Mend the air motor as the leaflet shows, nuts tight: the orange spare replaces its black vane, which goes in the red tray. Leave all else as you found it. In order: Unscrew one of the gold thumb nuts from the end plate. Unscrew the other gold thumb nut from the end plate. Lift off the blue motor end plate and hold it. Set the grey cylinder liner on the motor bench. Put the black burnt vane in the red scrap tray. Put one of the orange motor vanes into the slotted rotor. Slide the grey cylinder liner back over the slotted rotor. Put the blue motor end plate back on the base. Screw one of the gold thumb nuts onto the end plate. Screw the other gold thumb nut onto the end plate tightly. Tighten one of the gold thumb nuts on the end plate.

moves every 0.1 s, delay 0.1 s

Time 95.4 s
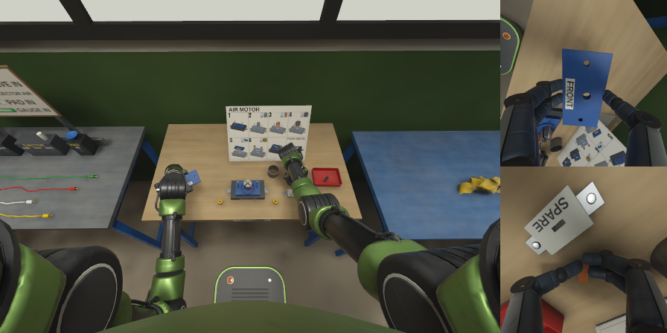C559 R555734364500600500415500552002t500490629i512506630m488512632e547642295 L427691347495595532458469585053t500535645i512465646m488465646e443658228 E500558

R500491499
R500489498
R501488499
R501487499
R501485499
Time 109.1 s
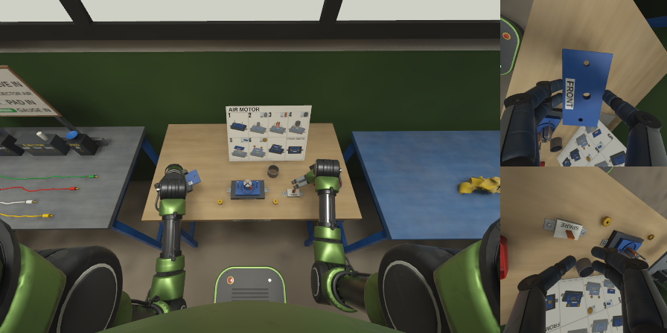C559 R553705350460591510418469452023t500480645i512520647m488519646e554658250 L427691347495595532458469585053t500535645i512465646m488465646e443658229 E500558

R489500503492476469500
R490500503492479473500
R493505502493484480500
R496513501
R499520499498496495500
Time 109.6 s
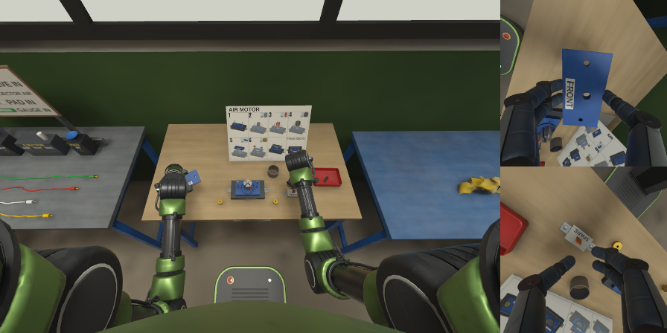C559 R550706352498600492430493429024t500479646i512520647m488520647e551657258 L427691347495595532458469585053t500535645i512465646m488465646e443658229 E500558

R500524499
R500524499
R500522499
R500517499
hold
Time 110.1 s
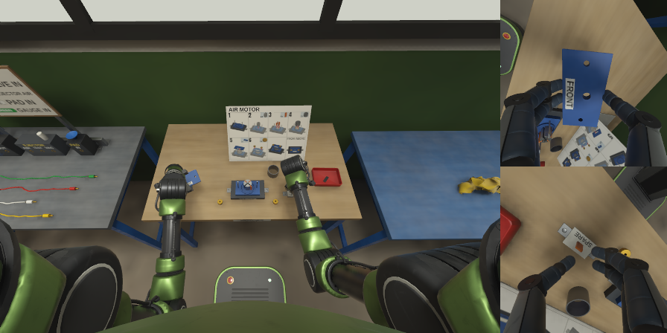C559 R550715352501600491431494428024t500479646i512520647m488520647e550657258 L427691347495595532458469585053t500535645i512465646m488465646e443658229 E500558

hold
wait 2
R501500499
hold
hold
R500499499
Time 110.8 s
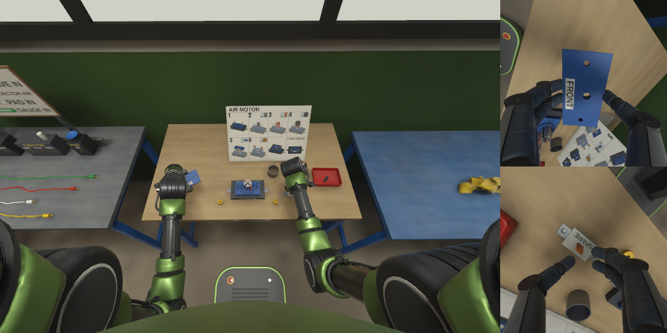C559 R550717352500600491431494428024t500479646i512520647m488520647e550657258 L427691347495595532458469585053t500535645i512465646m488465646e443658229 E500558

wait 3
R501505499500501500500t500505500i500495500m500495500
R501510500
R501515500t500505500i500495500m500495500
R501515500t500505500i500495500m500495500
R500511500t500505500i500495500m500495500
Rt500505500i500495500m500495500
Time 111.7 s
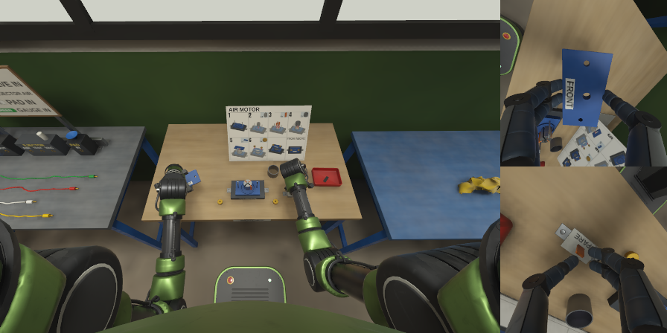C559 R550721352500600491430494429013t500485646i512514647m488514647e550657259 L427691347495595532458469585053t500535645i512465646m488465646e443658229 E500558

R500501499t500505500i500495500m500495500
Rt500505500i500495500m500495500
Rt500505500i500495500m500495500
Rt500502499i500498499m500498499
R500493499t500505498i500496498m500497498
